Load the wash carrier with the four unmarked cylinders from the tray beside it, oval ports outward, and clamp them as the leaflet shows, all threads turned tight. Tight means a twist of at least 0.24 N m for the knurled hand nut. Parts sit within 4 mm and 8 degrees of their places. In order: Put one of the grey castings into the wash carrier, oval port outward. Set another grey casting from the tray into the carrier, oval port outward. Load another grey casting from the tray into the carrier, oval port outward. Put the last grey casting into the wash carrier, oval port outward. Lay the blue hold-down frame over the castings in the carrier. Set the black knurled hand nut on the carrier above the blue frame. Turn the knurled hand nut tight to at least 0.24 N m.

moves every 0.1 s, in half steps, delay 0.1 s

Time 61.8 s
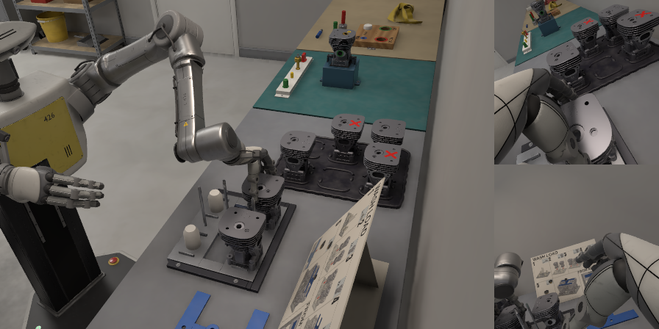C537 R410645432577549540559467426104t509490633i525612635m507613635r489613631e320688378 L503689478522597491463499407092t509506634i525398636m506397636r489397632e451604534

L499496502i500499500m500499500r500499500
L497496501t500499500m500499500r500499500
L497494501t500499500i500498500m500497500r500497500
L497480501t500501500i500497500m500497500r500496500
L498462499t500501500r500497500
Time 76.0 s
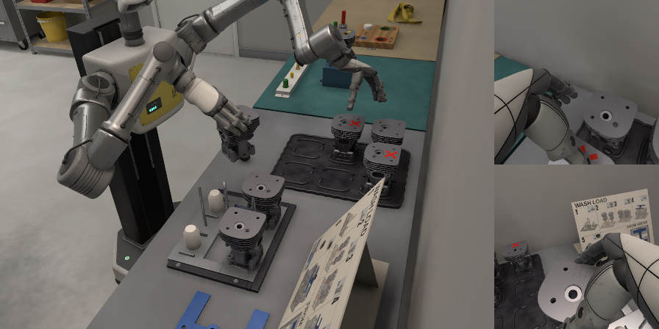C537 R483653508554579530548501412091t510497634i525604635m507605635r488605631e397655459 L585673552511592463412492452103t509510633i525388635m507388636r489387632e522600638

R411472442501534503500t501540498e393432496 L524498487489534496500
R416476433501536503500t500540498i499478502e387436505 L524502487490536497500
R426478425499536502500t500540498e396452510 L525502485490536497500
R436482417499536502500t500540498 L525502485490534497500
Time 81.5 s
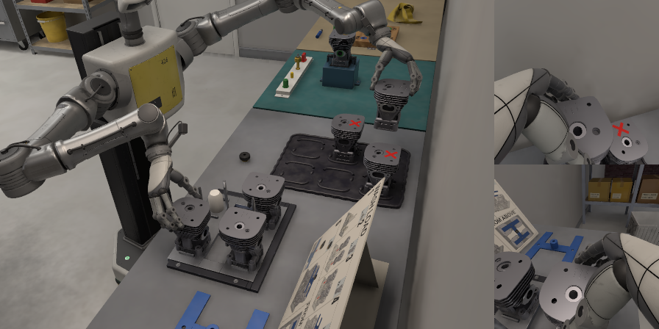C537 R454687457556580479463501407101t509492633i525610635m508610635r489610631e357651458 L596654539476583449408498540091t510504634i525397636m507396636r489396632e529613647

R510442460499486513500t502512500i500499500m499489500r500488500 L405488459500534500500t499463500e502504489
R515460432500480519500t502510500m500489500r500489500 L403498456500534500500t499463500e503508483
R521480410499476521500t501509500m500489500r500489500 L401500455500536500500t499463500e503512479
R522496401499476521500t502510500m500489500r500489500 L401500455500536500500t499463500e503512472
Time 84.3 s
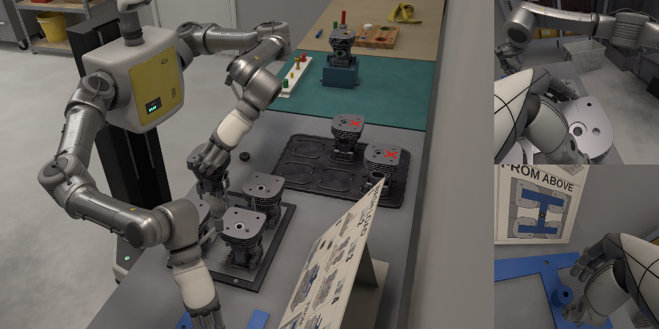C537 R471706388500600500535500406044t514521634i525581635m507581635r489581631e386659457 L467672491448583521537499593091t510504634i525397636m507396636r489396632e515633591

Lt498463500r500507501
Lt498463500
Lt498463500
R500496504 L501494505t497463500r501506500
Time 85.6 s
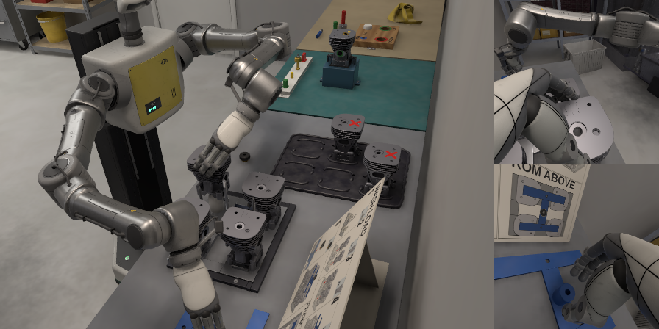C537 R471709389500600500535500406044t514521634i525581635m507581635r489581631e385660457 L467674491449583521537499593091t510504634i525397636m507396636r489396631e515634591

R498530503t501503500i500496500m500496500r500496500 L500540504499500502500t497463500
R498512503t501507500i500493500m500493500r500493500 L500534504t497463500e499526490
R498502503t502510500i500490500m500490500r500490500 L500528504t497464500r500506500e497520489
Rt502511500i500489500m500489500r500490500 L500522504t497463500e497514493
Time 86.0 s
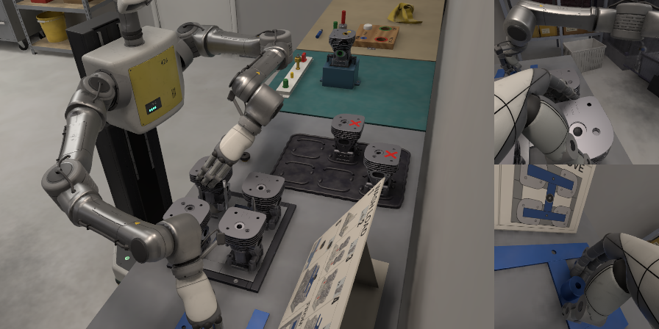C537 R471716388500600501535501406037t514524634i525577635m507577635r489578631e386663457 L467683491448583521537500593091t510504634i525397636m507396636r489396632e516640591

Rt500503499i500497499m500499499r500495500 L500518504t497463500
Rt501511497i499493498m500498499r500497500 L501516503t497463500r500507501
Rt502522492i498488495m500496497 L499512502t497463500
Rt502527490i498485495m500493497 Lt497463500
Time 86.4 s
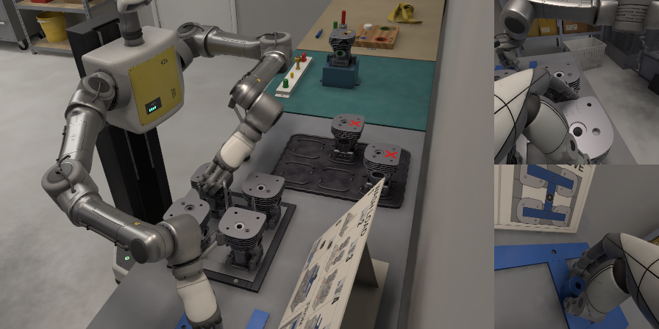C537 R471716388500600501535501406025t515530634i525571635m507571635r489569631e386664457 L467689491448583521537500593091t510504634i525397636m507396636r489396631e517642591

Rt502525491i498484495 Lt497463500r500506501
R500496504t502526490i498482494m500491497r500497500 L500498504500500500500t497463500
Rt502527490i498481494 Lt497463500
R500482504t502528489i498480493m499490497 Lt498482502i499512501m500505500r500503500
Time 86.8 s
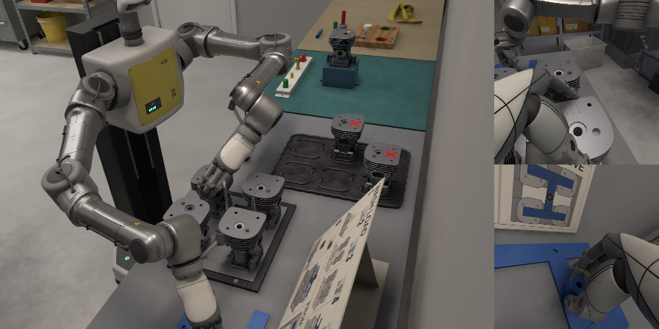C537 R471716388500600501535501406021t516533633i525571635m507570634r489568631e386664457 L467689491448583521537499593091t510505634i525397636m507396636r489396632e517643591

R498458503t502529489 Lt500501500i500501500m500501500r500501500
R499432506t503530488 Li500499500m500499500r500499500
R500410512t503530488i497480493 L500496504
R503396523t502530488m500490496 L501494505t500501500i500499500m500499500r500499500
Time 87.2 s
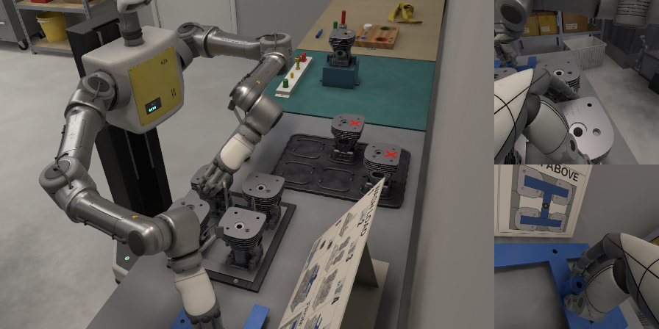C537 R471709389500600500535500406021t516533633i525571635m506570635r489565631e386660457 L467689491448583521537499593094t509506634i525396635m507396636r489396632e517643591

R503394534t502530488 L500494507i500499500m500498500r500498500
R502398548t502530488i498479493 L500480507t499504499i500495500m500494500r500496500
R502404562t502530488 L500458507i499497501m500493500r500493500
R504414575500498500500t502530488e495474501 L510442518500492500500t500502500i499495500r500495500
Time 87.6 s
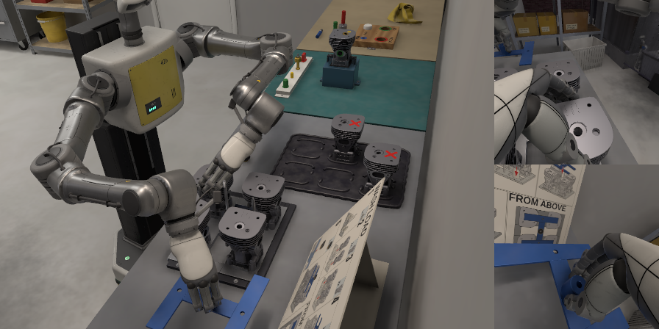C537 R471688395500600500535500406021t516533633i524571635m506570635r489565631e384650457 L467688492448583521536499593099t509508633i525393635m507392636r489393632e517642591

R505422585t502529488 L528442538500480500500m499498499
R507434593t502529488i498480493 L549454558500472500500m499500500e540446580
R510442599502498501500t501528489 L563468570499466502500
R510454604t501528489 L569480576499464502500
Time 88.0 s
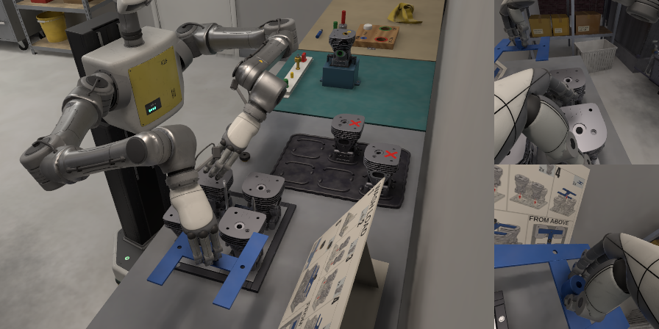C537 R472672412500600499536499407021t516533633i525571635m506570635r489565631e381644457 L473677498446583514524499597103t509510633i524390636m506388635r489388632e523632603

R509462606t501528489 L572488578500464500500m500501500
R509466606t501527489i497481493 L572490578500464500500e519454605
R508470607502498501500t501527489 L573490581500464500500e509450606
R508474612t501527489 L573490581500464500500e502454602
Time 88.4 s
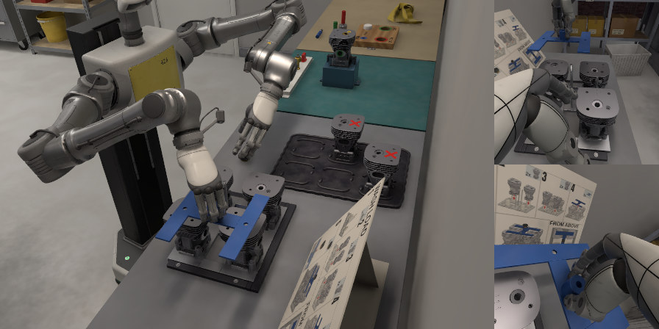C537 R474664433500600500537499407021t516533633i526571635m506570635r489565631e381640457 L489674514443582498497500600103t509510633i524390636m506388636r489388632e530621627

R509478613502498501500t501527489 L573492581500464500500e495458597
R510490608502498501500t501527489e534480506 L574494582502464501500e488460593
R510506604t501527489e527466509 L574496582502464501500e481462589
R506522583t501527489e518464509 L573496581500464500500
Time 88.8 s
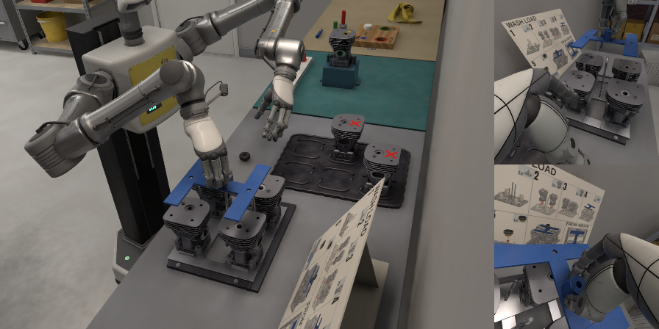C537 R476661456501600499538499407021t516533633i525571635m506570635r489565631e386636458 L505672530446582482469500595103t509510633i524390636m506388636r489388632e528611650

R502532548t501528489e511484504 L571496580500464500500
R500528519t500528489e503502499 L559496568500470500500
R501514505503498499500t500528489e503506499 L543498549501478498500
R499502502t500527489 L525500529501486498500
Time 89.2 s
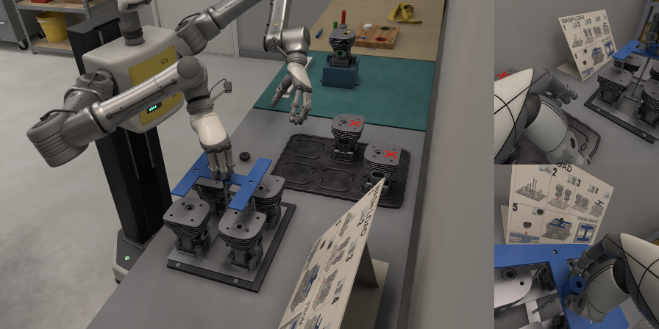C537 R477666468500600500538500408021t516533633i525571635m506570635r489565631e388632459 L521672546451581468446500584103t509510633i524390636m506388636r489388632e523604668

Rt500527489 L509500512
Rt500527490
Rt500527489
Rt500527489
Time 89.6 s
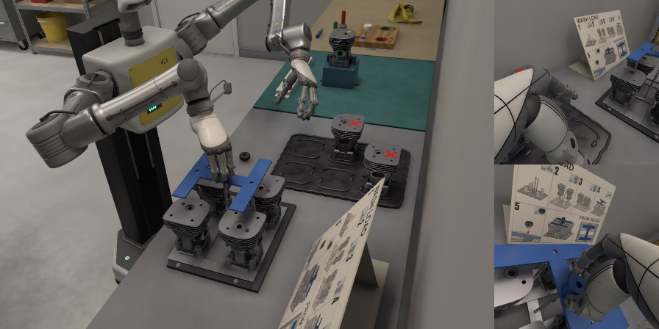C537 R477667468500600501539500408021t516533633i525571635m506570635r489565631e387632459 L525672550454582466441500581103t509510633i524390636m506388636r489388632e522604672

Rt500527490
Rt500527490
R497498501t500527490 L496500500
Rt500527490
Rt500527490m501490496
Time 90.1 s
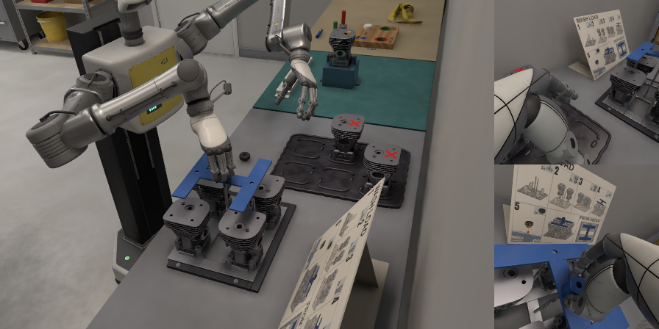C537 R477667468500600501539501408021t516533633i525570635m506570635r489565631e387632459 L524672549454582466441500581103t509510633i524390636m506388636r489388632e522604672

Rt500527490
Rt499527490
Rt499527490i497482494
R499498502t499527490
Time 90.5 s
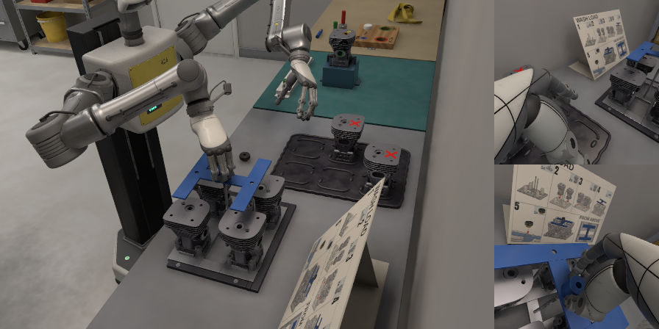C537 R477667468500600501539501408021t516533633i525570635m507570635r489565631e387632459 L524672549454582466441500581103t509510633i524390636m506388636r489388632e522604671

R499502502498502499500t499527490 L497498501
R499510502t499527490
R499518502497500501500t499527490
R499526502t499527490
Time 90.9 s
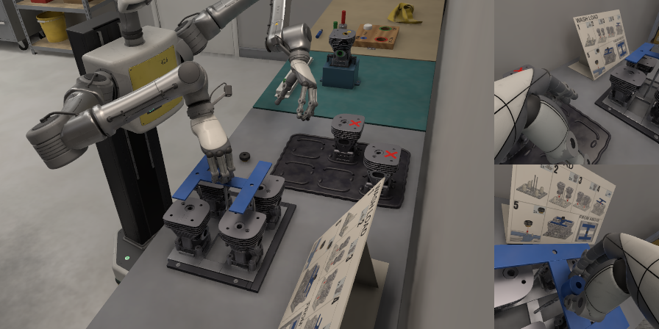C537 R477669468500600500538500407021t516533633i525571635m507570635r489565631e387633459 L524672549454582466441500581103t509510633i524390636m506388636r489388632e522604671

R498532503t499527490
R498532503t499527490
R499528502t499527490
R499524502t499527490
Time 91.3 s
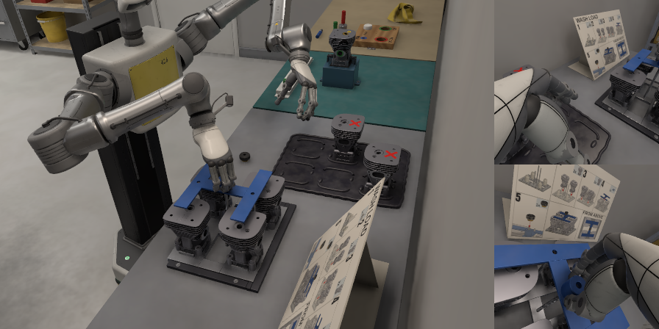C537 R477676468500600499538499408021t516533633i525571635m507570635r489565631e387636459 L524672549454582466441500581103t509510633i524390636m506388636r489388632e522604671

R496520502t499527490i498482494
R496518502t499527490
R499518502t499527490
R499510502t499527490
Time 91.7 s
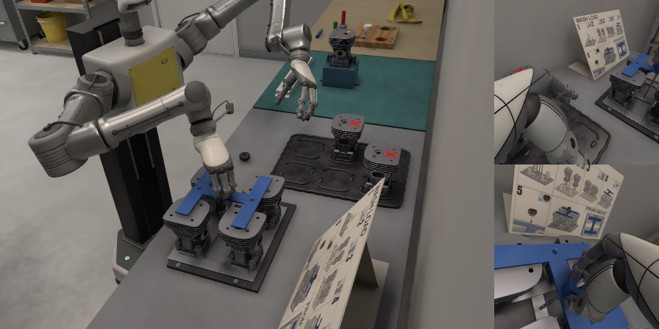C537 R477682468500600499538499408021t516533633i525570635m507570635r489565631e387638458 L524672549454582466441500581103t509510633i524390636m506388636r489388632e522604671

Rt499527490
Rt499527490
Rt499527490
R499500502t499520493i498486496m499492497
Rt499507498i499495499m500497499
R499498502t500499500i500501500m500501500
R499496502r500501500
Ri500501500m500501500r500502500
R499494502t500500499i500501500m500501500
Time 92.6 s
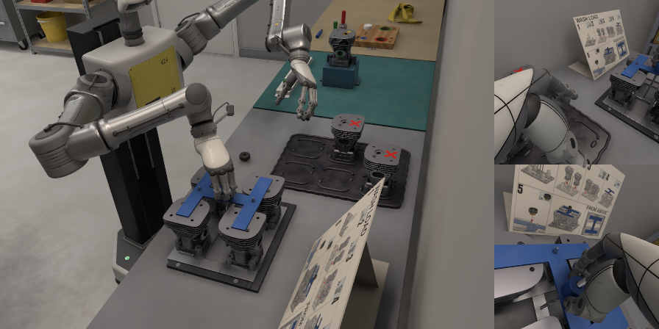C537 R477682468500600499538499408025t515531634i525572636m507571635r489566631e387638458 L524672549454582466441500581103t509510633i524390636m506388636r489388632e522604671

R499490502t500499500i500502500m500502500r500503500
R497470501t499494500i500505500m500506500r500507500
R497448505t498489500i500508500m500509500r500513500
R499428521t498488500i500510500m500510500r500514500
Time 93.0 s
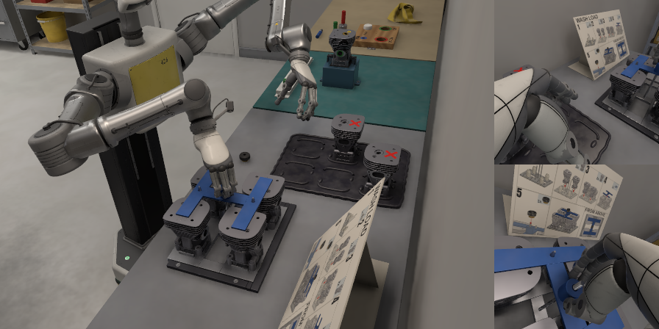C537 R477678467500600499538499408032t515527634i525576636m507575635r489571631e387637458 L524672549454582466441500581103t509510633i524390636m506388636r489388632e522604671

R505424543500498500500t499493500i500506500r500510500
R508456572e538460514
R508496596500498500500e543450519
R510520604502496501500e552456522
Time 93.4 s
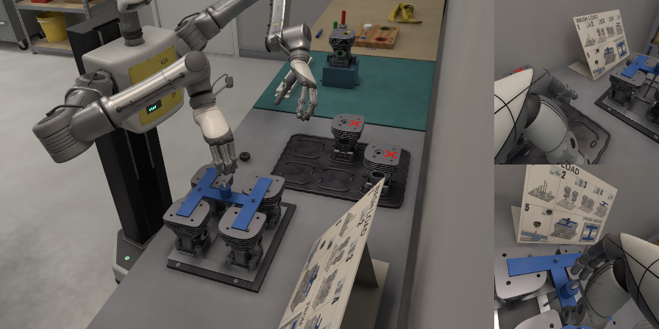C537 R479667479501600499539499408049t513518633i525583636m507584635r489584631e392630460 L524672549454582466441500581103t509510633i524390636m506388636r489388632e522604671

R510528604502496501500e562466525
R510530604502496501500e569468530
R509530606502496501500e573464537
R508532603502496501500e577472539
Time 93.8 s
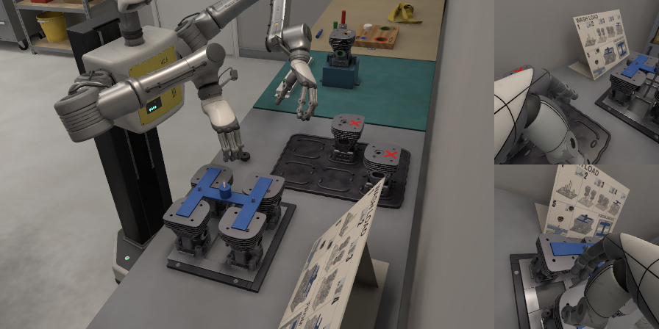C537 R481673498500600499541499409049t513518634i525583636m507584635r489584631e404621466 L524672549454582466441500581103t509510633i524390636m506388636r489388632e522604671

R508534603500496500500e582474547
R508536603500496500500e585476553
R509538601502496501500e585490556
R509540598502496501500e584488562
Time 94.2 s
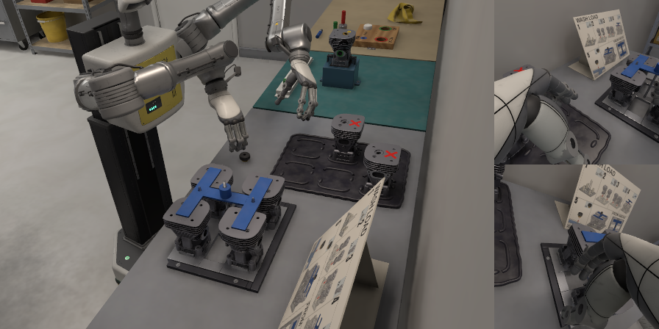C537 R483681523500600499544499410049t513518634i525583636m507584635r489584631e421614476 L524672549454582466441500581103t509510633i524390636m506388636r489388632e522604671

R508544596502496501500e584496567
R507550593502496501500e582516566
R508558588
R506566576501496498500
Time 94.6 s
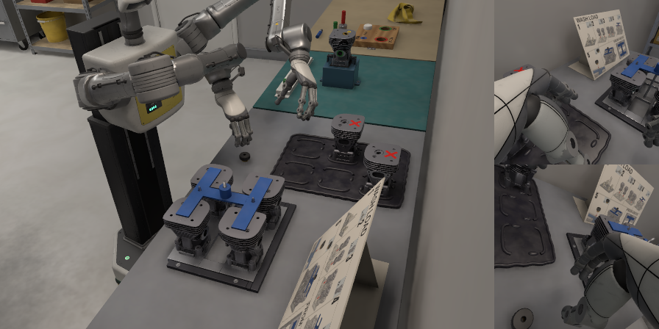C537 R486692544499600499546500411049t513518634i525583636m507584635r489584631e440614491 L524672549454582466441500581103t509510633i524390636m506388636r489388632e522604671

R503570560
R500562535
R496548514
R496526502
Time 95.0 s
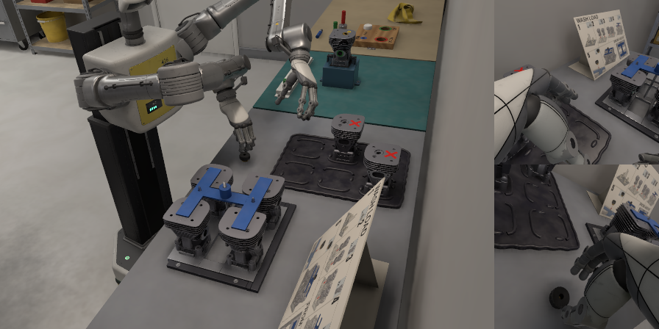C537 R487706555500600499547500412049t513518634i525583636m507584635r489584631e453623501 L525672549454582466441500581103t509510633i524390636m506388636r489388632e522604671

hold
hold
hold
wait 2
R498498496
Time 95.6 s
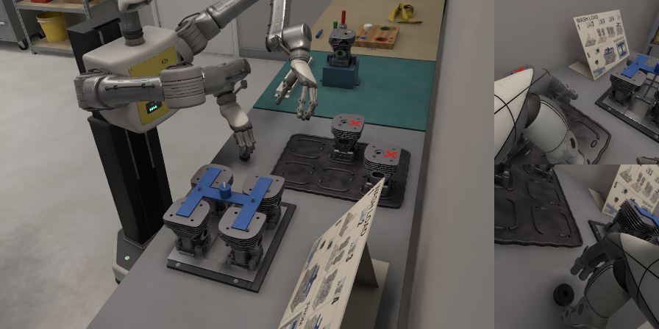C537 R487708555500600500548500412049t513518634i525583636m507584635r489584631e454625502 L525672549454582466441500581103t509510633i524390636m506388636r489388632e522604671

hold
hold
hold
R494518499
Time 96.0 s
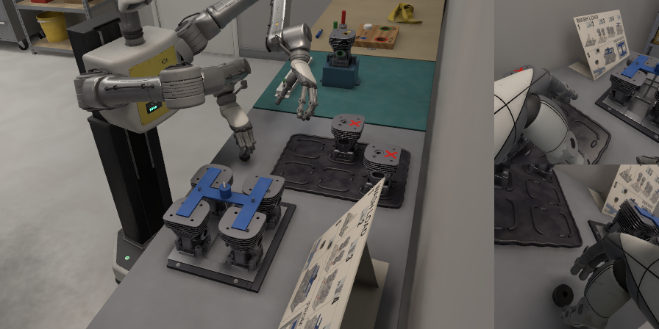C537 R487708554500600500548500412049t513518634i525583636m507584635r489584631e454625502 L525672549454582466441500581103t509510633i524390636m506388636r489388632e522604671

R493536500502498501500
R496538500
R497532498t500502501i500498500m500499500r500498500
R496520500t501505501i500494500m500495500r500495500
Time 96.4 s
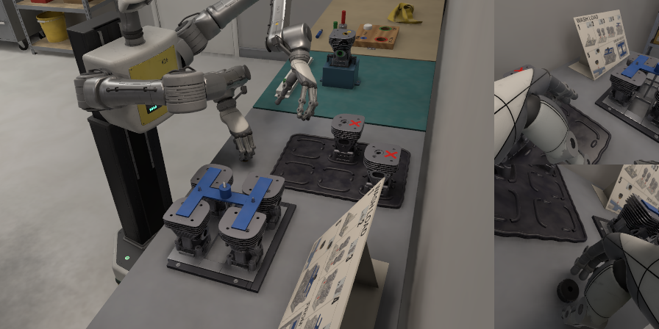C537 R486713555499600500548501412049t513518634i525583636m507584635r489584631e455629501 L525672549454582466441500581103t509510633i524390636m506388636r489388632e522604671

Rt501509500i500491499m500492500r500491500
R497500501t502511500i500489500m500490500r500490500
R498500499t501506500i500495500m500490500r500495500
Rt500499500i500499500m500495500r500495500
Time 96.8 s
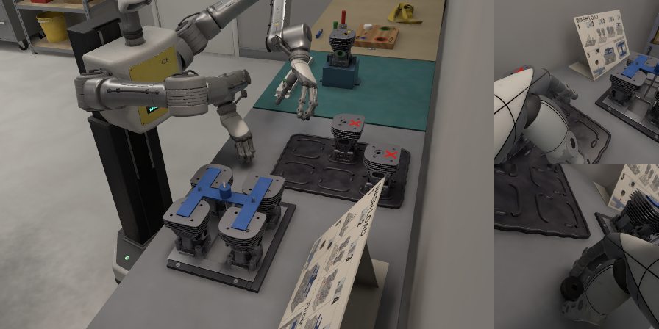C537 R486717554499600500548501412036t514524634i525576635m507578635r489577631e456631502 L525672549454582466441500581103t509510633i524390636m506388636r489388632e522604671

Rt500505499i499496499m500499500r500495500
R497500501t502520494i499489497m499497498
Rt503527492i498485496m499495498
Rt502525492m500494497
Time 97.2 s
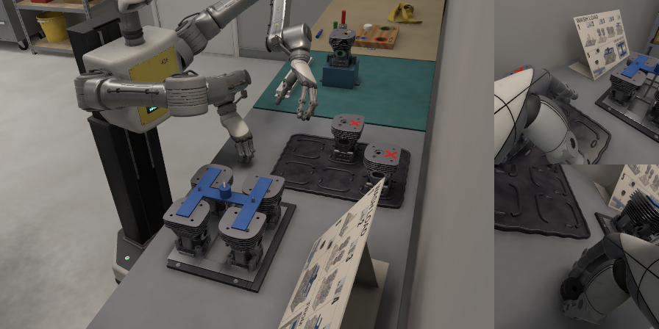C537 R486717554499600501548501412030t515527634i525573635m507573635r489569631e456631502 L525672549454582466441500581103t509510633i524390636m506388636r489388632e522604671

Rt502524493i498485496m500493498r500499500
R497488498t502523493
R497466498t502523493
R496444488500498500500t501522493
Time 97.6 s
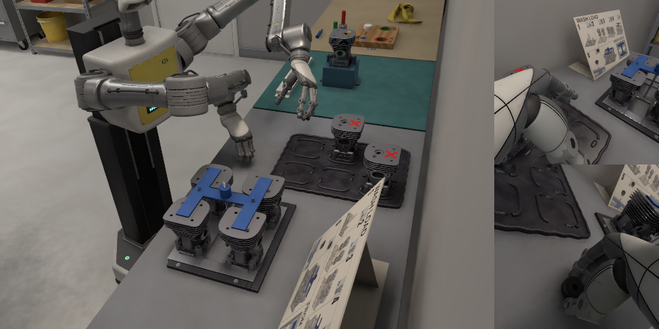C537 R486716554499600500548501412028t515529634i525573636m506573635r489568631e456631502 L525672549454582466441500581103t509510633i524390636m506388636r489388632e522604671

R493428468500494500500t501522494
R492424446500490500500t501521494i498485496
R491428429500488500500t501522493
R489436417500486500500t501525492i498484495m500492497
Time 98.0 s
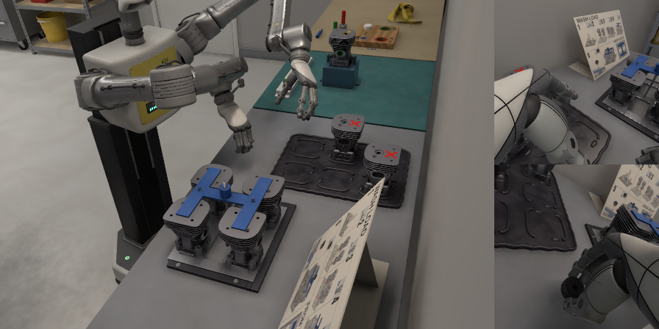C537 R486705550500600500551501414028t515529634i525573636m506573635r489568631e447621495 L525672549454582466441500581103t509510633i524390636m506388636r489388632e522604671

R488442411500484500500t502527491i498482495
R489446409500484500500t502527491
R487448408500484500500t502527491
R487452408498484499500t501526491
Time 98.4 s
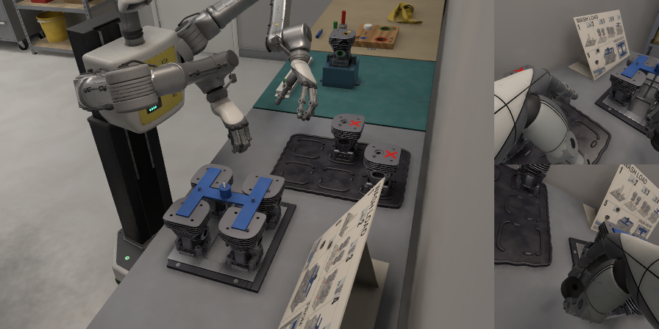C537 R484690530499600501561501421027t515529634i526573636m506573635r489568631e426614479 L525672549454582466441500581103t509510633i524390636m506388636r489388632e522604671

R488454407498484499500t501525492i497483495
R488454407500482500500t501524492i497484495
R487456406501482498500t501523493m500493497e393502468
R487456406501484498500t501522493i498484495
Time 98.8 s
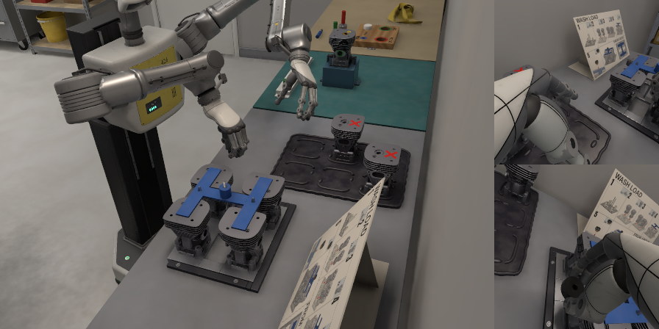C537 R482680509499600500571501430028t515529634i525573636m506573635r489568631e402613468 L524672549454582466441500581103t509510633i524390636m506388636r489388632e522604671

R488456407498484499500t501522493
R488456407498482499500t500522493m500493498
R489456405500482500500t500523493
R488460407500484500500t500524493
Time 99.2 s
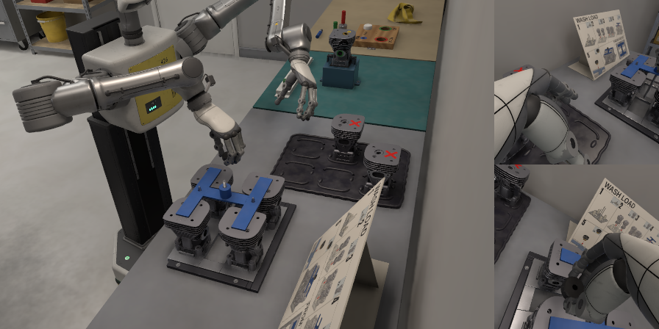C537 R480672491499600500579500438028t515529634i525573636m506573635r489568631e381614464 L524672549454582466441500581103t509510633i524390636m506388636r489388632e522604671

R487468408500484500500t500523492
R490486427498486499500t500523492
R493510456499492497500t500523493
R497520482t500524492
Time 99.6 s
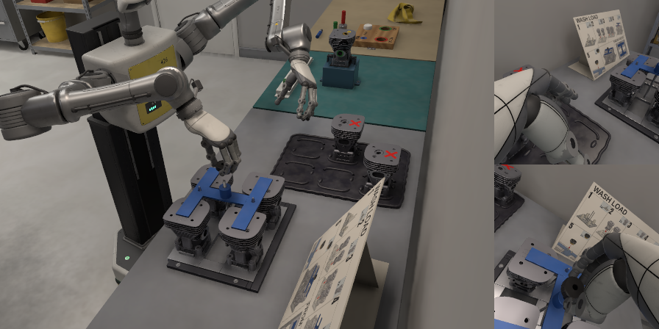C537 R477665471499600500586501448028t515529634i525573636m506573635r489568631e371618463 L524672549454582466441500581103t509510633i524390636m506388636r489388632e522604671

R499510497500498500500t500525492i498483495m500492497
Rt499518495i499487496m500494498
Rt499517495i499488496m500495498
R498498503t499517495
